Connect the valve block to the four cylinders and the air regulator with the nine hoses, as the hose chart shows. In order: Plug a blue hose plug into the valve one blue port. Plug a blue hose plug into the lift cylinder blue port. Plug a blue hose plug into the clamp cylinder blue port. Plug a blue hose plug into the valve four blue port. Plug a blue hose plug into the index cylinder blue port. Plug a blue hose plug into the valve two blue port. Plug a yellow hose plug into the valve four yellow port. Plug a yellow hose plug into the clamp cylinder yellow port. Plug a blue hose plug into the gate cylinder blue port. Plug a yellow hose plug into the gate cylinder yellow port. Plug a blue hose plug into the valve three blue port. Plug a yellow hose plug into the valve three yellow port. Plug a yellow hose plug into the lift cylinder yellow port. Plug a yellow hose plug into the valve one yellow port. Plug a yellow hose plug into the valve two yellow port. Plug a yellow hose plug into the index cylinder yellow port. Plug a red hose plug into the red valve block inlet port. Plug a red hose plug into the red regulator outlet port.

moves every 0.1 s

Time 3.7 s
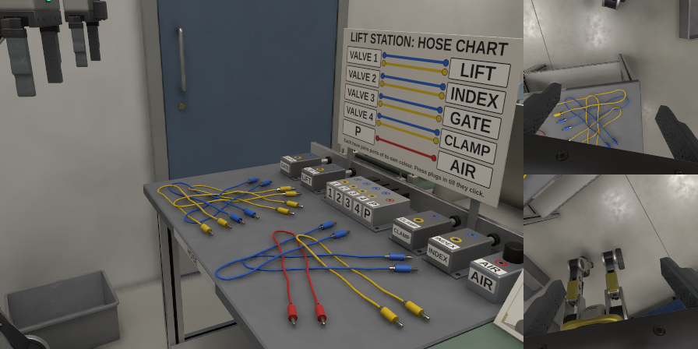C519 R425526414500600500510500401110e382485358 L411527502500600500490500599110e363485554

hold
R499500499502496500500
R498500499505488499500
R496500498510475497500
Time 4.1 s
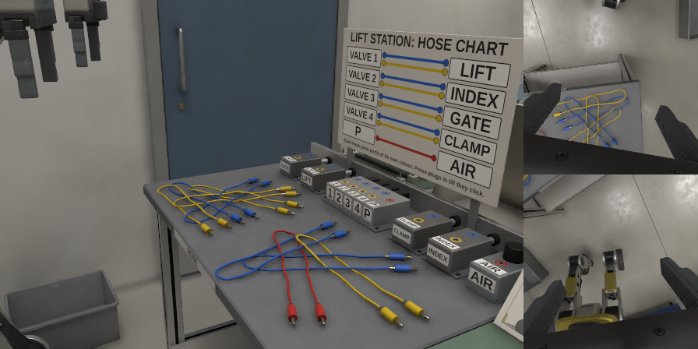C519 R424526414501600505523505403110e382486356 L411527502500600500490500599110e363485554

R494500496516462494500
R492499495519454490500e490531465
R491499495520452486490e487533466
R491500496519454483500e486535469
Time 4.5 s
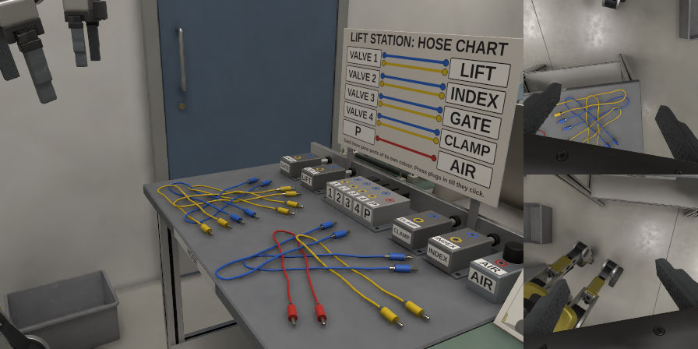C519 R421526412504594534579518442100e378499342 L411527502500600500490500599110e363485554

R492502495518457480500e485536473
R494505496514467483500e487529480
R497507497508481489500
R499508499503491495500
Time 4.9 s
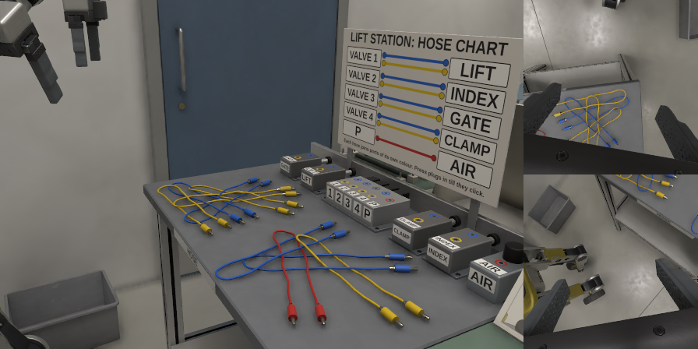C519 R419528411505585552598506481100e373511333 L411527502500600500490500599110e363485554

R499508500
R500505500
R500502500
hold
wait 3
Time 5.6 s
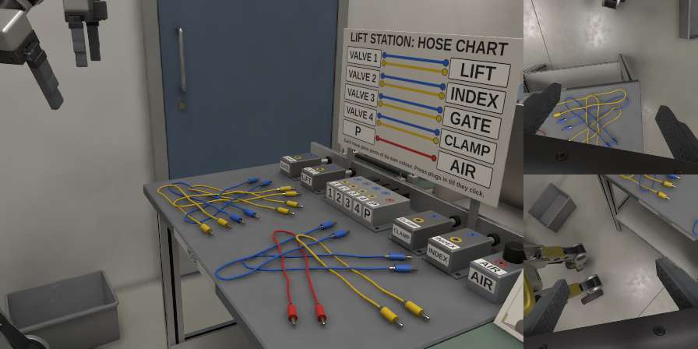C519 R418530411505585552598505482100e372512332 L411527502500600500490500599110e363485554

L500501498499500500500
L499503494496499500500
L498504489494498500500
L498505486492497501500e499501502
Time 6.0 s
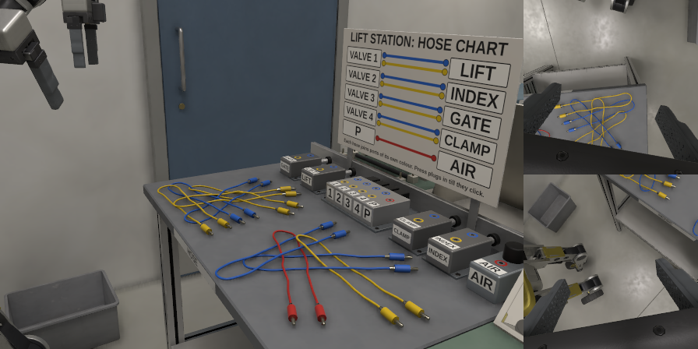C519 R418530411505585552598505482100e372512332 L411528499500600494488506599110e363486555

L497506482490496501500e498501503
L496507477487494502500e498503504
L495506473484493503500e499505505
L494504470482492504500e499506506
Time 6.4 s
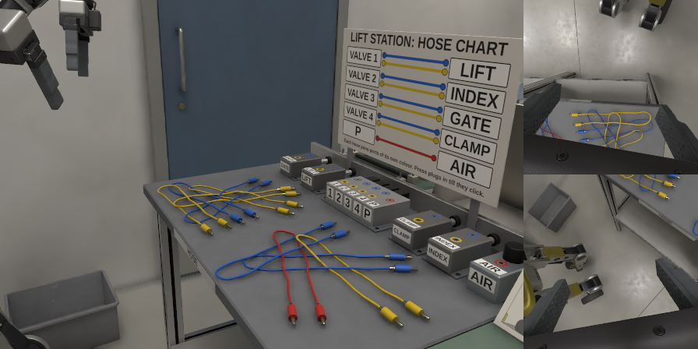C519 R418530411505585552598505482100e372513332 L409531488498596473478526594110e362487556

L493499466479490505500e498506507
L493492462476487507500e498507508
L495482458472484510500e498508508
L498471457468482513500e498508508
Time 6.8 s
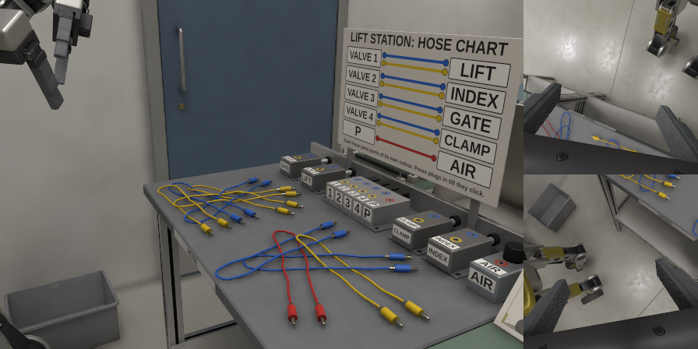C519 R418530411505585552598505482100e372513332 L406526472496580440456553572110e362489559

L501461460466480516500e498509509
L505453465465478519500e498510510
L511448472464477522500e497510510
L518445481463475525500e497511509
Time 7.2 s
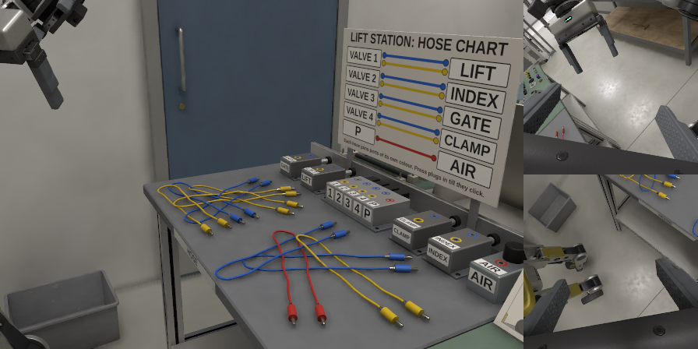C519 R418530411505585552598505482100e372512332 L410506458505539408422559521110e361493562

L525445492463474529500e496511510
L533448504463474532500e496512510
L539455515463474535500e497512510
L543464526464473538500e496513510
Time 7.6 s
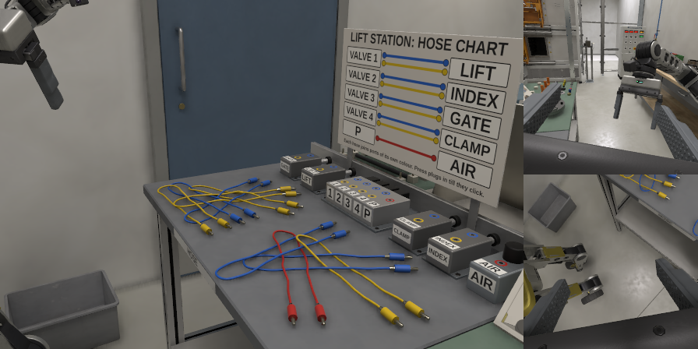C519 R418530411505585552598505482100e372512332 L424485461534497406407511466110e359497566

L546474536464473540500e495512509
L547485544464474541500
L546495550464475542500
L540505553465477542500e497512508
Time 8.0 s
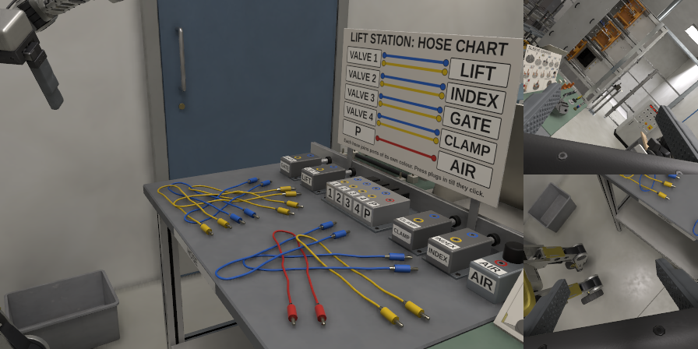C519 R418530411505585552598505482100e372513332 L444480480572487432441436450110e357501569

L533517553467478542500e497513508
L524530549469479542500e496511507
L514538543470481542500e496510506
L503544536473483542500e495509506
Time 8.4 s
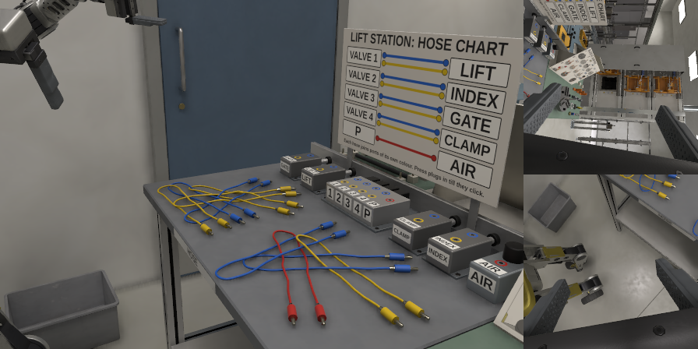C519 R418530411505585552598505482100e372512332 L452493500589514457506402482110e355506572

L494547530475485541500e494507505
L484547522478486540500e495506504
L476545516481488539500e496507504
L470541510483490537500e496507504
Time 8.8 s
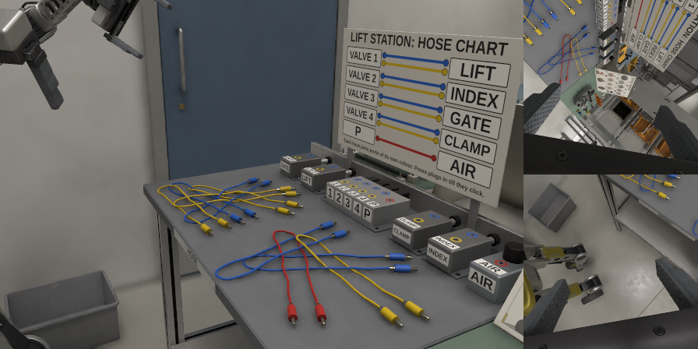C519 R418530411505585552598505482100e372512332 L444513509577552463560422518110e353510575

L466536506485492535500e496506503
L463530503488494533500e496505503
L461524501490496531500e498505502
L462519500491497528500
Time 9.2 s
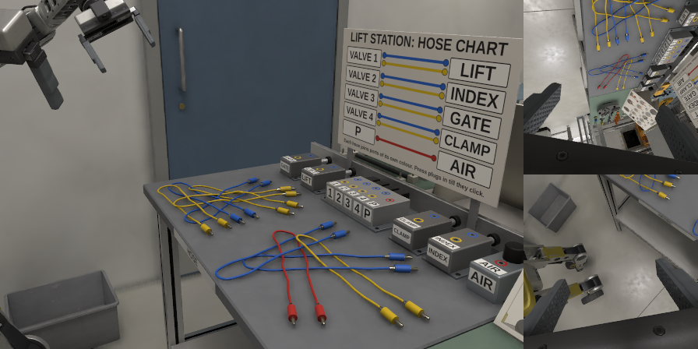C519 R418530411505585552598505482100e372512332 L428525510550575457586463535110e351513576

L464514500493498525500
L467510500495499522500
L470506499496500518500
L474504500497500515500
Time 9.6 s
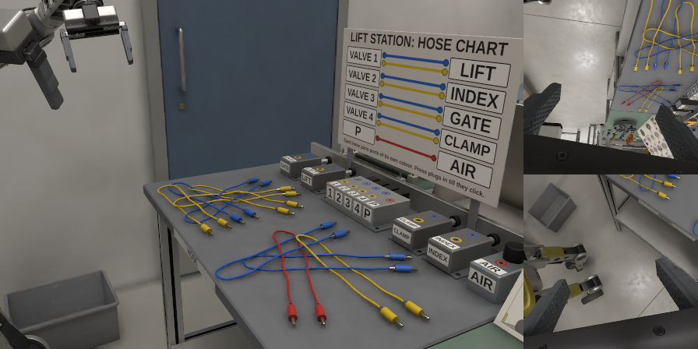C519 R418530411505585552598505482100e372513332 L414529510527584452592493538110e349514577

L479503500498501512500
L485502500498501509500
L491501500499501506500
L496500500
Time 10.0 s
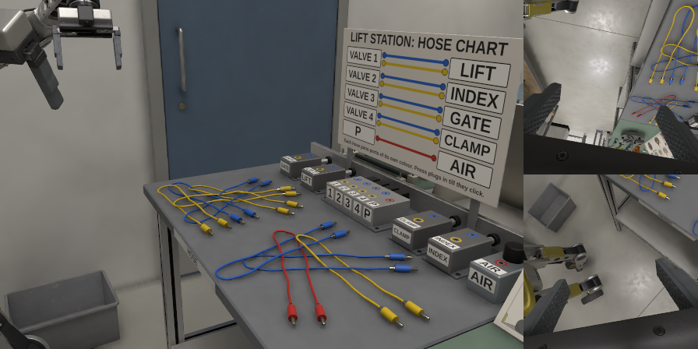C519 R418530411505585552598505482100e372513332 L408530510516585450593505537110e349515577

L499500500500500501500
hold
L500500500
hold
B500500497
B500500489
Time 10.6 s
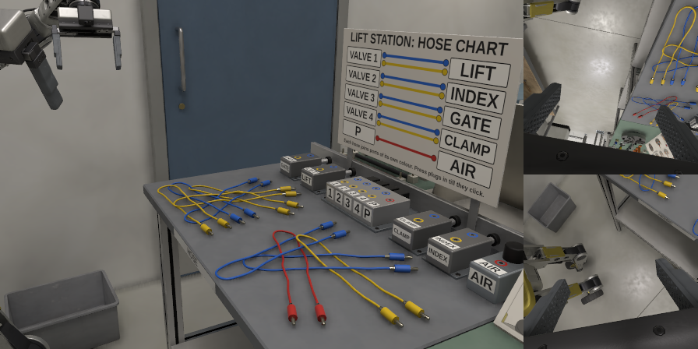C519 R418530410505585552598505482100e372513332 L409530509515585450593505537110e349515577

B500500476
B500500462
R500500499 B500500449
L501500499 B500500440
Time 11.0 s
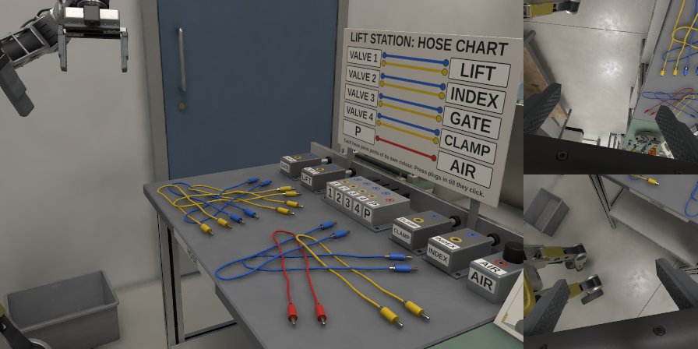C519 R412530399512585551595505470100e360513328 L415530498509585448597505525110e362515574

R500500499 B500500432
L500500499 B500500427
B500500425
B500500425
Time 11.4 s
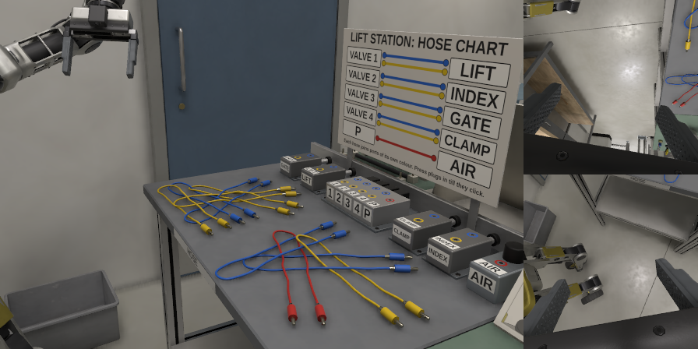C519 R399530381522585547586505450100e333513323 L423530477498585448600505504110e387515563

R499500500 B500500428
B500500434
R500500500 B500500442
B500500452
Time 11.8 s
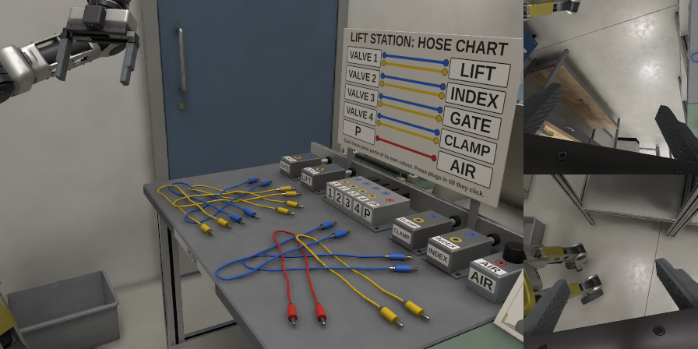C519 R384530368531585542575505434100e307513324 L426530458488585449599505485110e408515548

B500500463
R501500501 L500500501 B500500477
B501500490
R501500501 B505500499
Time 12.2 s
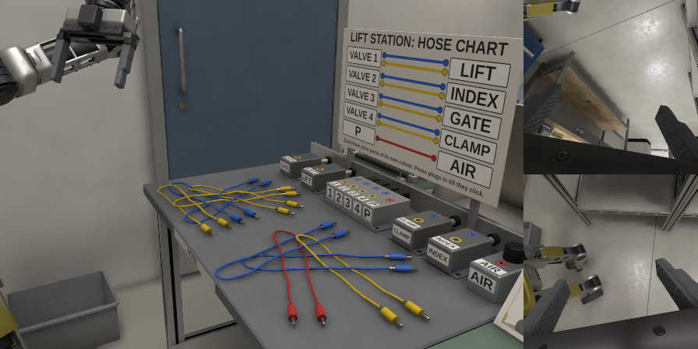C519 R379530364533585540571505430100e297513326 L427530452485585450598505479110e416515541

L501500501 B514500501
B524500500
B535500500
B544500500
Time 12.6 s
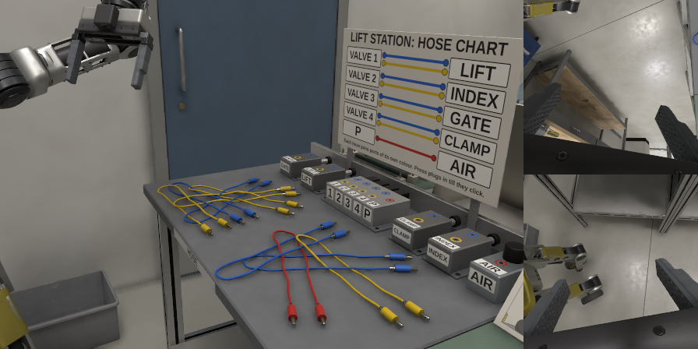C519 R390530359533585540571505430100e306513321 L437530447485585450598505479110e424515537

B551500500
B557500499
B563500499
B567500500
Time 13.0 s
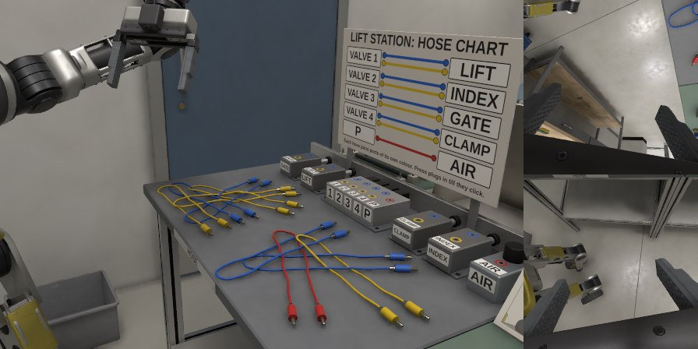C519 R412530347533585540571505430100e327513310 L459530435485585450598505479110e445515526

B568500500
B569500500
B568500500
B565500500
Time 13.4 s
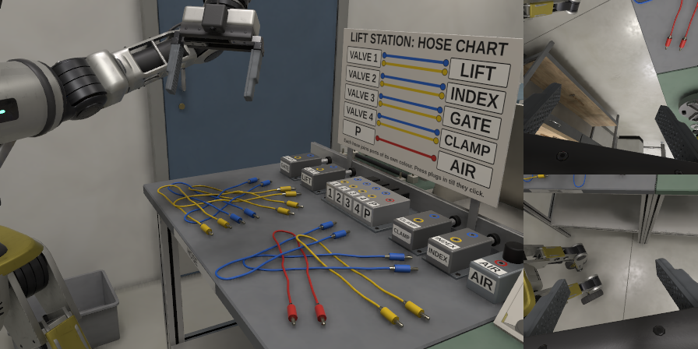C519 R438530333533585540571505430100e353513296 L486530421485585450598505479110e471515512

B561500500
B555500500
B548500500
B540500500
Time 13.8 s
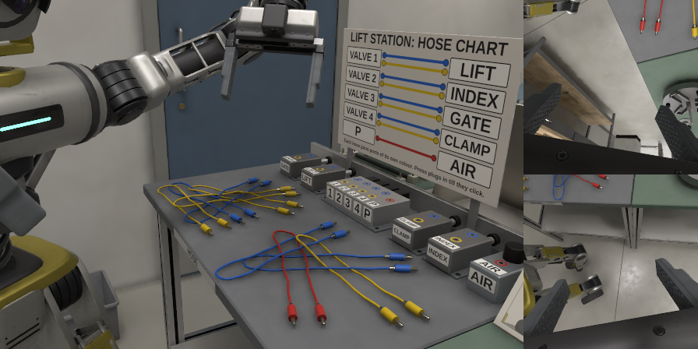C519 R458530322533585540571505430100e374513284 L506530410485585450598505479110e492515500

B532500500
B522500500
B512500500
B503500503
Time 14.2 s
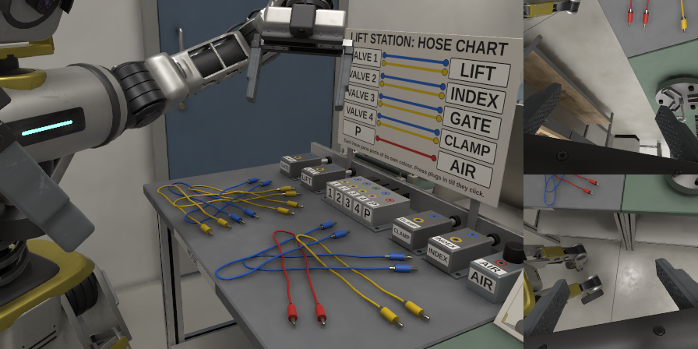C519 R466530318533585540571506430100e383513280 L513530406485585450598505479110e501515495

B499500512
B499500525
R501500501 L500500501 B501500538
B501500550
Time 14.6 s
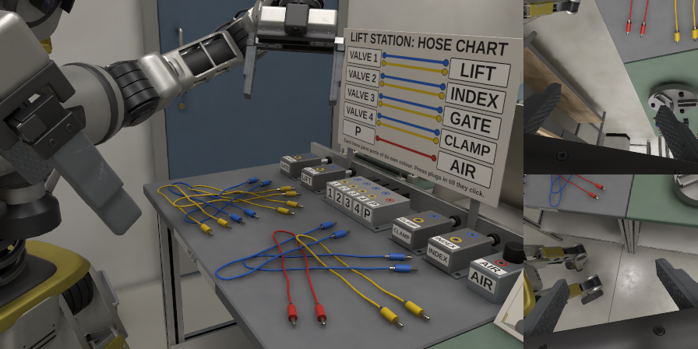C519 R473530324530585543577505436100e392513278 L512530415489585449599505487110e495515501

R501500501 L500500501 B501500560
B500500568
B500500573
B500500576
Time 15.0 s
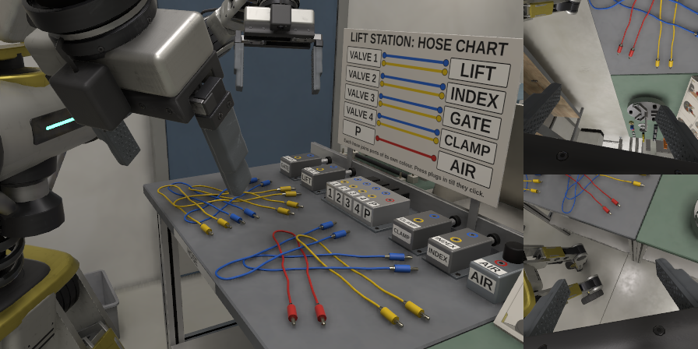C519 R488530338520585548588505454100e417512277 L508530436500585447600505508110e474515516

B500500576
B500500573
B500500568
L500500500 B500500561
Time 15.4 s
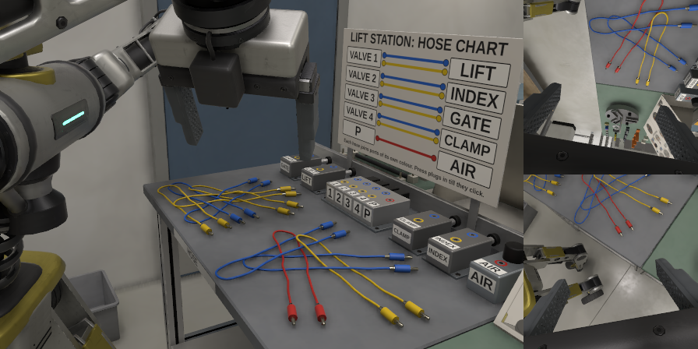C519 R500530356509585551596505473100e445512282 L499530456511585449596505529110e448515528

B500500552
B500500541
B500500528
R500500499 L500500499 B500500514
